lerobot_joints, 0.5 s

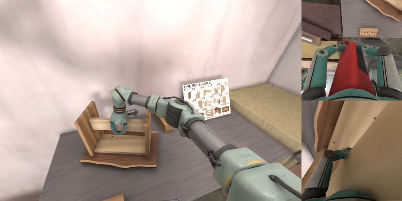R joints 78 8 -80 59 -130 102 39, 598 -11 1013, -1 15 -99, -93 36 7, 0, tips 0 -7 144, 5 2 145, -4 2 145. L joints 142 52 -108 107 -102 131 -53, 375 289 1362, 2 1 -100, 51 -86 0, 39, tips 0 24 145, 20 -17 146, -31 -10 146. Torso joints 497. Base. Head -19 35. Camera 103 -27 1550, 78 -26 -57, -32 -95 0
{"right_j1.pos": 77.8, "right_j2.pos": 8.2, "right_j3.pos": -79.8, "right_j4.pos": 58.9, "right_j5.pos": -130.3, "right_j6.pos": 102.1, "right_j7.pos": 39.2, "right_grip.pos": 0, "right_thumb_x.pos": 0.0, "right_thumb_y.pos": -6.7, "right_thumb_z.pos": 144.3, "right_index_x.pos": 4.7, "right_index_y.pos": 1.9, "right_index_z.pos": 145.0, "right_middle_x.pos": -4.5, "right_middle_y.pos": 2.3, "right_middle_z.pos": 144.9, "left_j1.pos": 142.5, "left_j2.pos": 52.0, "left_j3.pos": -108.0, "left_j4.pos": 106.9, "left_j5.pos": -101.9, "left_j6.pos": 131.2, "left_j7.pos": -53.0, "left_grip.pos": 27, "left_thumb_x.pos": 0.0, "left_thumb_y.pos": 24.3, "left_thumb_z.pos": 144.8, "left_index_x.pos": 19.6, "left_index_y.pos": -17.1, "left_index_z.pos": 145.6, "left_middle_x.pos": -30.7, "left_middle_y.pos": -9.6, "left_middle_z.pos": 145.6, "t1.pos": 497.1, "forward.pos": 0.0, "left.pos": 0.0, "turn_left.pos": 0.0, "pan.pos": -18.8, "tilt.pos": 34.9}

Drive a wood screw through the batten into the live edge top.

{"right_j1.pos": 78.0, "right_j2.pos": 9.4, "right_j3.pos": -79.5, "right_j4.pos": 61.6, "right_j5.pos": -129.9, "right_j6.pos": 102.6, "right_j7.pos": 40.6, "right_grip.pos": 34, "right_thumb_x.pos": 0.0, "right_thumb_y.pos": 23.5, "right_thumb_z.pos": 120.4, "right_index_x.pos": -32.5, "right_index_y.pos": -19.0, "right_index_z.pos": 102.9, "right_middle_x.pos": 31.2, "right_middle_y.pos": -18.5, "right_middle_z.pos": 104.0, "left_j1.pos": 143.0, "left_j2.pos": 52.2, "left_j3.pos": -107.8, "left_j4.pos": 107.3, "left_j5.pos": -101.7, "left_j6.pos": 131.6, "left_j7.pos": -52.9, "left_grip.pos": 17, "left_thumb_x.pos": -1.0, "left_thumb_y.pos": -7.7, "left_thumb_z.pos": 124.8, "left_index_x.pos": -17.7, "left_index_y.pos": 6.6, "left_index_z.pos": 114.5, "left_middle_x.pos": 17.0, "left_middle_y.pos": 11.7, "left_middle_z.pos": 111.6, "t1.pos": 496.9, "forward.pos": 0.1, "left.pos": 0.0, "turn_left.pos": 0.0, "pan.pos": -18.8, "tilt.pos": 34.9}
